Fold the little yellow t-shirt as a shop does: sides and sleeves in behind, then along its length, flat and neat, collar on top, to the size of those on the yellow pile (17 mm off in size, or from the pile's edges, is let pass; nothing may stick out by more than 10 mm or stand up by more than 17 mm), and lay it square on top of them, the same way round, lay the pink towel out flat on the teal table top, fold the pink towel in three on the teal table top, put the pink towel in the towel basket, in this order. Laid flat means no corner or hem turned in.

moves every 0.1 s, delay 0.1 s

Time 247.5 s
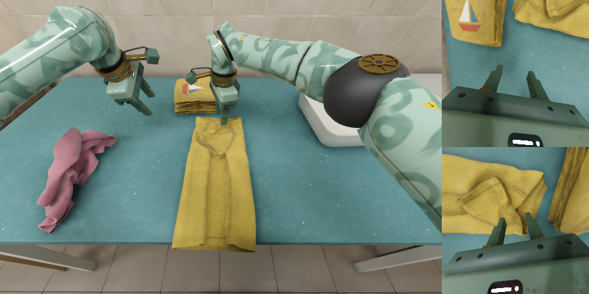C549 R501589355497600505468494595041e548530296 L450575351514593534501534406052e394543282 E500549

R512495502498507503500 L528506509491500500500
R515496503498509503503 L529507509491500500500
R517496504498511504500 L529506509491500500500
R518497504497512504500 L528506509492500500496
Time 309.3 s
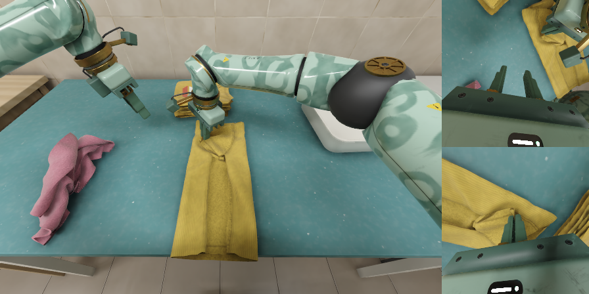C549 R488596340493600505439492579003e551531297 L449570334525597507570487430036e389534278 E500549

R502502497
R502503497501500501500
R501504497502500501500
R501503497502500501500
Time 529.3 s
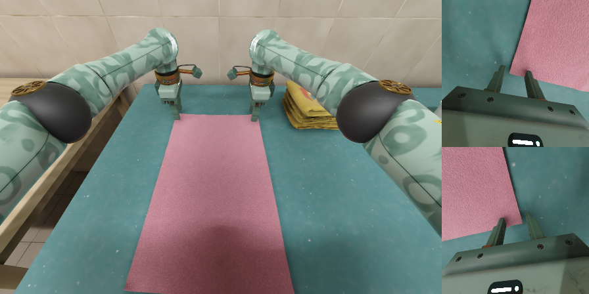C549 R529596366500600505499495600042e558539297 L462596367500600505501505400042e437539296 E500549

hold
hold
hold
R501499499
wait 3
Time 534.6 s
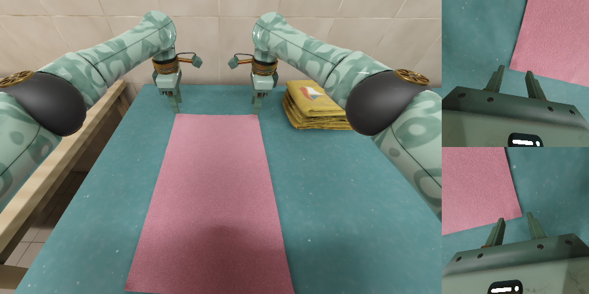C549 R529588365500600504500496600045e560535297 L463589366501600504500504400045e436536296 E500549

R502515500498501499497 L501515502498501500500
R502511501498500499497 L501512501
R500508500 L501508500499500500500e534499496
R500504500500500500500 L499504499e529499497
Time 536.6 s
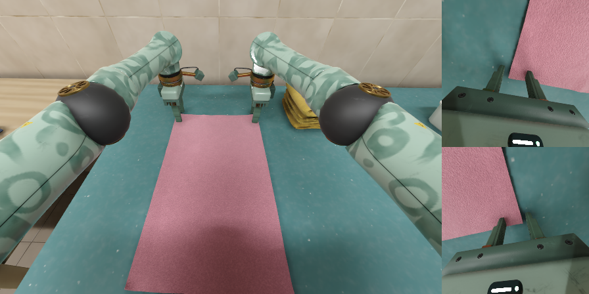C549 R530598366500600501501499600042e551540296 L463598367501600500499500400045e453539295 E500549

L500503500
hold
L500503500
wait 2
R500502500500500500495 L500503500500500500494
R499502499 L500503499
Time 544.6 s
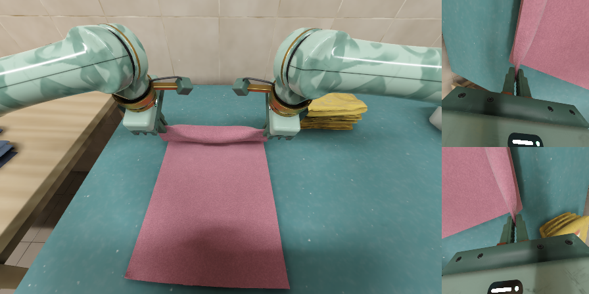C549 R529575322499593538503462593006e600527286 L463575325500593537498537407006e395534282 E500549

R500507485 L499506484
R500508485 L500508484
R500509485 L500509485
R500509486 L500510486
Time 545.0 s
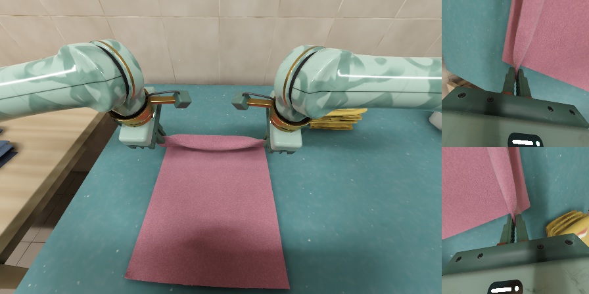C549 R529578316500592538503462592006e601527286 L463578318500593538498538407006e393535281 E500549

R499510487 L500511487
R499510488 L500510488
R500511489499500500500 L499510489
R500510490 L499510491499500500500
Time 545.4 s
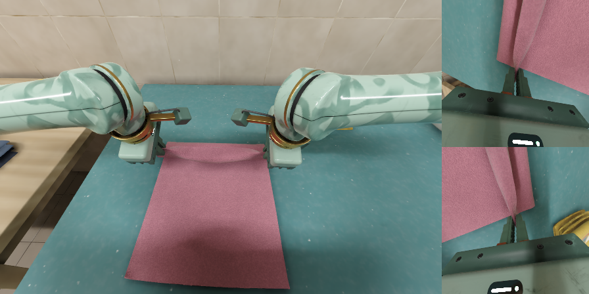C549 R529582310500593538503462593006e601528286 L463582312500593537498537407006e392537280 E500549

R500510491497500500500 L500511492497500501500
R500511492495500500500 L500511492495500501500
R500511494494500500500 L500510493494500500500
R499509494494500500500 L500508494495500499500
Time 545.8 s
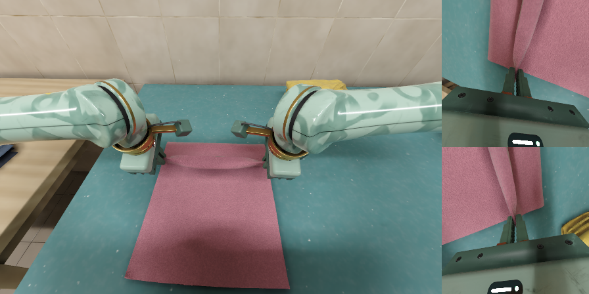C549 R529587306500594534503466594006e601531286 L463587309499594534497534406006e391539279 E500549

R499504496 L500505497497500500500
R500501498
hold
L500499499
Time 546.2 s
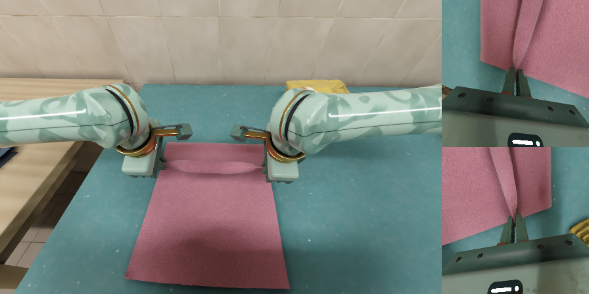C549 R529589305500596529503471596006e601532286 L463590308500596529498529404006e391540279 E500549

hold
R500500500
R500502499 L500501499
R501504498501500500500 L500504498501500500500
R501505497502500500500 L500505496502500500500
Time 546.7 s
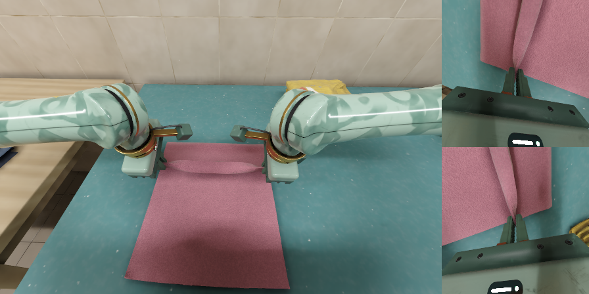C549 R529590305500596529503471596006e601533286 L463590308500596529498529404006e391540279 E500549

R501505496503500500500 L500505495503501500500
R500504495503499500500 L499505495503501500500
R500503495502499500500 L499504495503500499500
R500501495499500500500 L500501495500500499500
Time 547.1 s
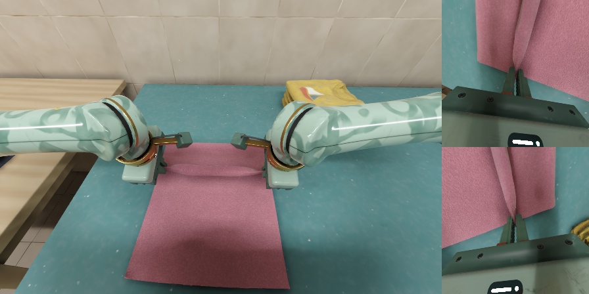C549 R529592303500595532503468595006e601534286 L463592306500595532497532405006e391542279 E500549

R500500494496500500516 L500499494496500500516
R500499494494500500500 L500499494493500501500
R500499493492500500529 L500499493492500500520
R500498493492500500500 L500499492491500500500
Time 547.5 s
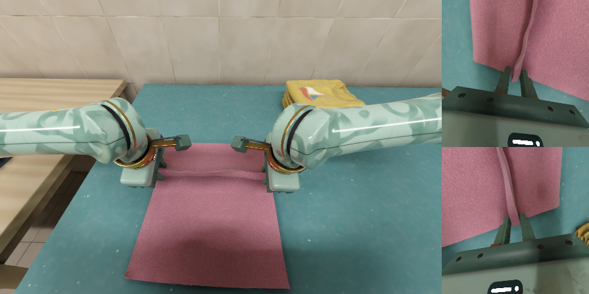C549 R529593301500596528503472596022e601534286 L463592304500596528497528404022e391541279 E500549

R500498492492500500507 L499499492492500500507
R500499493493500500500 L500499493493500500500
R500499493494500500500 L500499494494500500500
R500499494495500500500 L500499494496500500500
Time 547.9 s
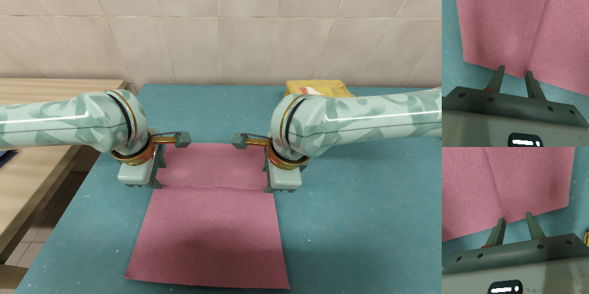C549 R529592298500599517502483599044e601533286 L462592301500599517497517401044e391540279 E500549

R500499495497500500500 L500499494497500500500
R500500495498500500500 L500499495497500500500
R500500496498500500500 L500500497
L500500498
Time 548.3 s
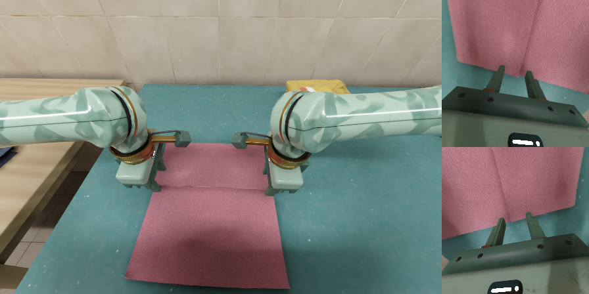C549 R529592296500599511502489599044e601532286 L462592298500599511497511401044e391539279 E500549

hold
hold
R500499499 L500499499
R499495497499500500500 L500495498499500500500
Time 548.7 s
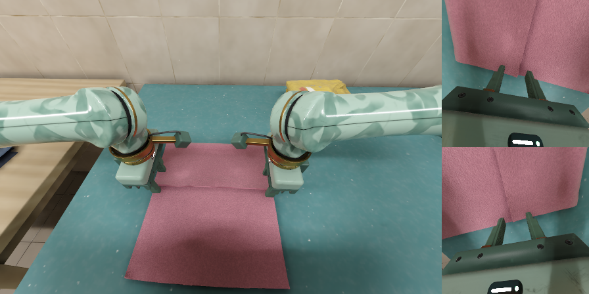C549 R529592296500599510502490599044e601532286 L462592298500599511497511401044e391539279 E500549

R499490495498500500500 L499490496497500500500
R498486493497500500500 L499486493496500500500
R498483492496500500500 L499483492496500500500
R498482492496500500500 L499483492496500500500
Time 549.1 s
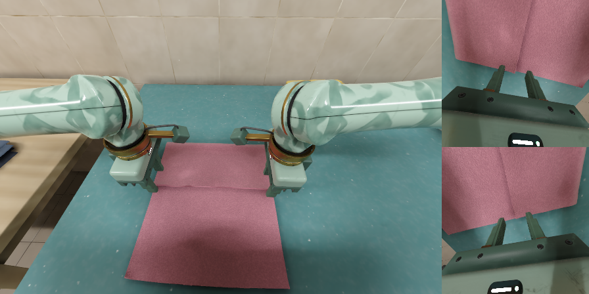C549 R529588293500600507503493600044e601530286 L462588296500600506497506400044e391536279 E500549

R498483492496500500500 L499483492496500500500
R498486493496500500500 L499486493496500501500
R499490495 L499490495497500501500
R500494497499500500500 L500495498498500500500
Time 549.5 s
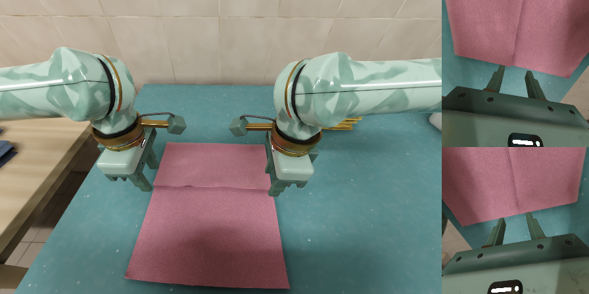C549 R528581291500600501503499600044e600524286 L462581293500600501497501400044e391531279 E500549

L500498499
hold
hold
B499500500
B491501500
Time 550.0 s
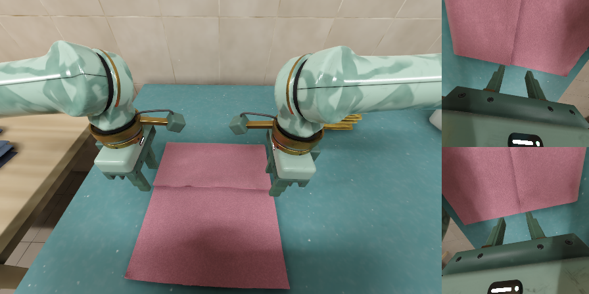C549 R528580290500600501503499600044e600523285 L462581293500600500497500400044e391530279 E500549

B476503500
B462504499
B452506499
B448506499
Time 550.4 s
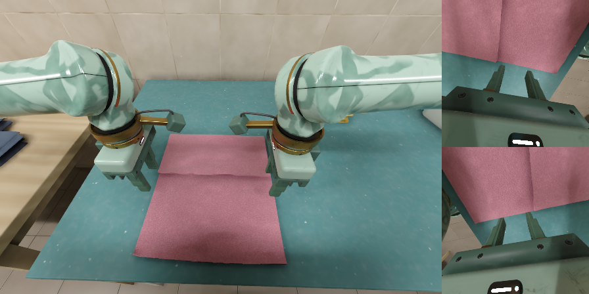C549 R528580290500600500503500600044e600523288 L462580293500600500497500400044e391530281 E500549

B453505499
B462504500
B477502500
hold
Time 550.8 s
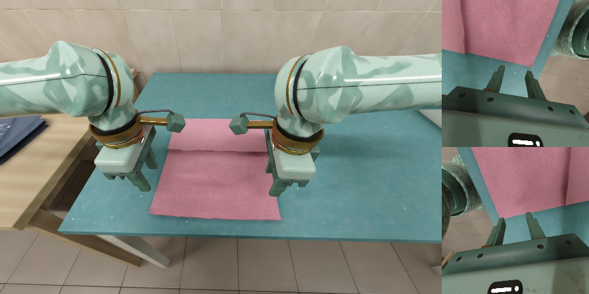C549 R528580290500600501503499600044e600523287 L462580293500600500497500400044e391530281 E500549

hold
hold
hold
R501502495 L501502495
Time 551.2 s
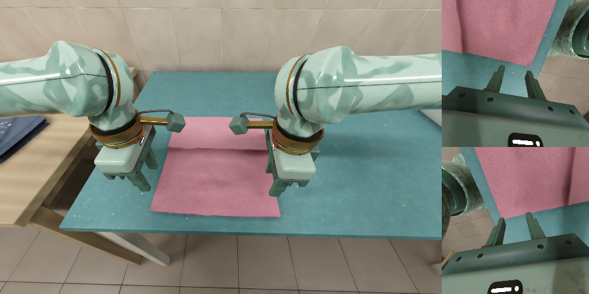C549 R528580290500600501503499600044e600523285 L462581293500600500497500400044e391530279 E500549

R502507493 L502507493
R502510490 L503510490
R502511487 L503511488
R503512487 L503512487
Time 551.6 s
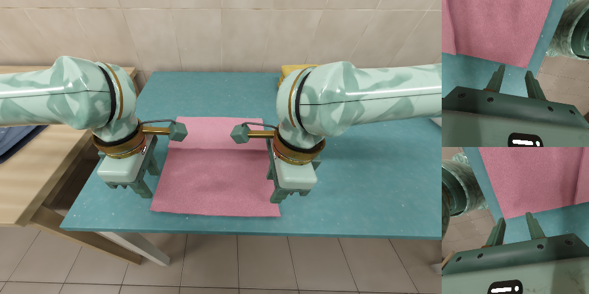C549 R529584287500600501503499600044e601524285 L463584290500600500497500400044e391531279 E500549

R503513488 L503513488
R502513490 L503512491501499500500
R501511492 L502511493
R501510495 L501510495
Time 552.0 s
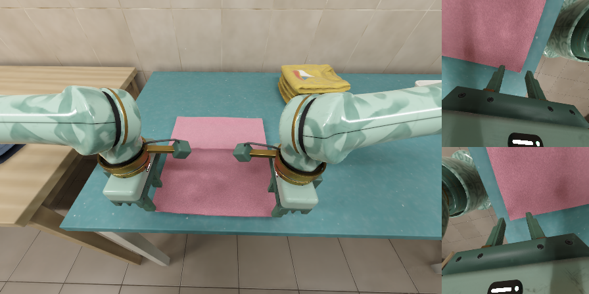C549 R530589282500600501503499600044e602528285 L464589285500600501498501400044e391534279 E500549

R500510497 L500509497
R500509499 L500509498
R500508499 L500508499
R500506499 L500506499
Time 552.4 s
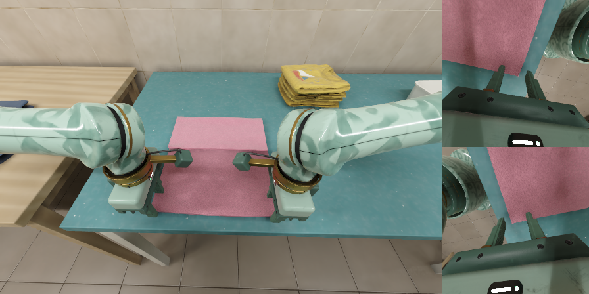C549 R530594281500600500503500600044e602531286 L464594284500600501498501400044e391537280 E500549

R500504499 L500505499
R500502500
hold
hold
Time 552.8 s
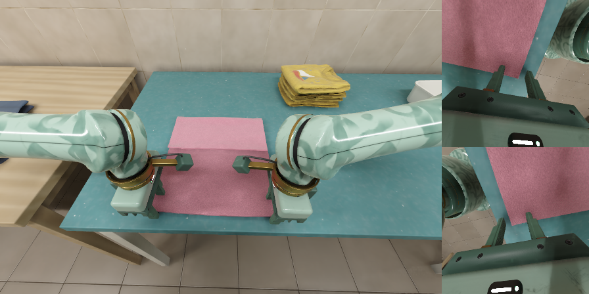C549 R530595281500600501503499600044e601533286 L464595284500600500498500400044e392539279 E500549

R500500499
hold
R500501499 L500501500
R500502499 L500502500
R500502499 L500502499
R500502500 L500502499
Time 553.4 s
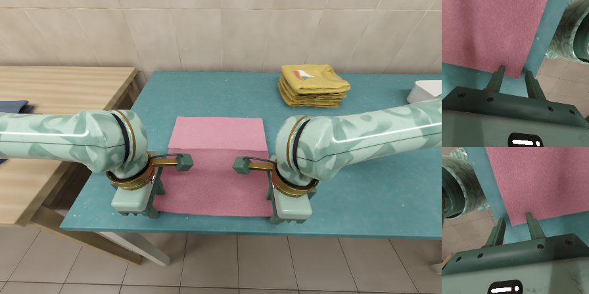C549 R530596281500600501503499600044e601533286 L464596284500600501498501400044e391539279 E500549

R500502500 L500503499
R500502499 L500503500
R500502499 L500502500
R500503500 L500502499
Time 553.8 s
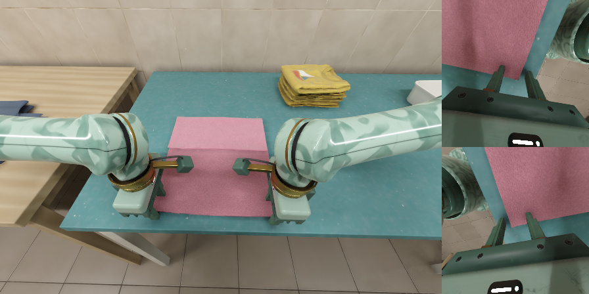C549 R530597281500600500503500600044e601534286 L464597284500600500498500400044e391540279 E500549

R500503500 L500503499
hold
L500502500
hold
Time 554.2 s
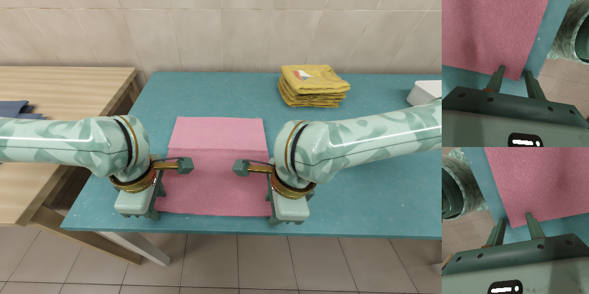C549 R530598282500600501503499600044e601535286 L464598284500600501498501400044e391541280 E500549

R500502499
hold
R500502500499500500494 L500501500499500500494
R500502501
R500501502499500500491 L500502501499500500494
R500501502 L500501502
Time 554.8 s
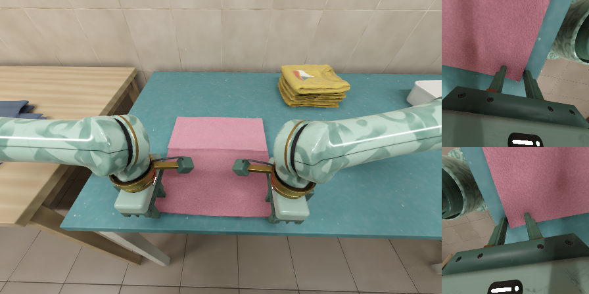C549 R530598282500600501503499600037e601535286 L464598285500600501498501400038e391541279 E500549

R500502502499500500493 L500501503499500500494
R500501503 L500502503
R500501502500500500495 L500501503500500500495
R500502503 L500501503
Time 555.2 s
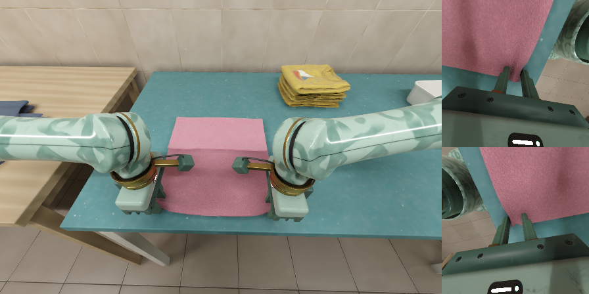C549 R530598283500600500503500600026e601535286 L464598286500600500498500400026e392541280 E500549

R500501503499500500495 L500501503500500500495
R500501503 L500502503
R500501503500500500494 L500501503500500500495
R501502503 L500501503
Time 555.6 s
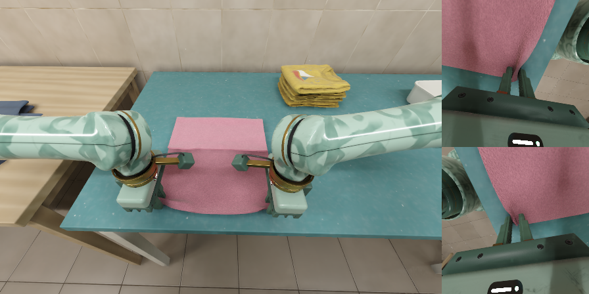C549 R530598284500600500503500600016e601535286 L464598287500600501498501400015e392541280 E500549

R501501503500500500497 L500502503500500500497
R500501503 L500501503
R500502503 L500501503
R500501503 L500502503
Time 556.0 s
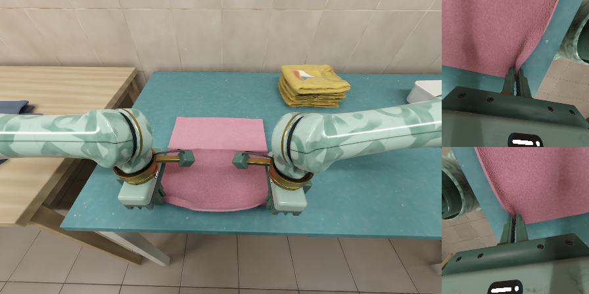C549 R530598285500600500503500600005e602535286 L464598288500600501498501400006e392541280 E500549

R500501503 L500502503
hold
R500502501
L499501500
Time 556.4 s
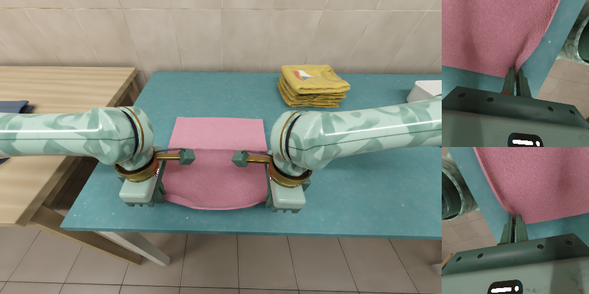C549 R530598286500600500503500600005e601535286 L464598289500600501498501400006e392541280 E500549

hold
R500501501
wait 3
R500498500501500500500 L500498500
R500494500502499500500 L500494501502500500500
